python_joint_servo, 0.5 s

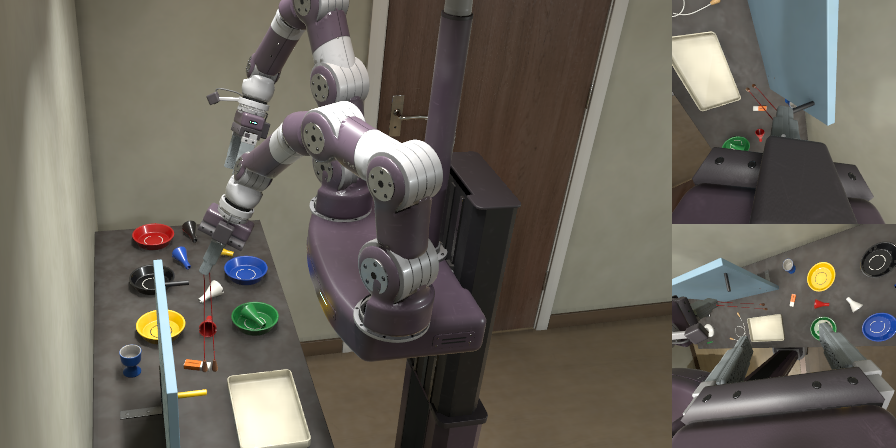R joints 64 11 3 130 33 49 90, 256 -382 468, 31 31 -90, 7 -95 -30, 94. L joints -61 4 70 61 143 -42 -21, 344 -139 371, 43 7 -90, 86 -35 38, 0. Torso joints 925. Camera 446 1210 1281, -22 -83 -51, -97 22 6
right.servo_j([1.118, 0.194, 0.048, 2.277, 0.578, 0.863, 1.570])
right.gripper.move(0.094)
left.servo_j([-1.068, 0.063, 1.224, 1.062, 2.493, -0.739, -0.365])
left.gripper.move(0.000)
torso.move(0.925)

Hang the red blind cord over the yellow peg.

right.servo_j([1.118, 0.193, 0.048, 2.279, 0.578, 0.863, 1.571])
left.servo_j([-1.044, -0.016, 1.267, 1.136, 2.456, -0.707, -0.352])
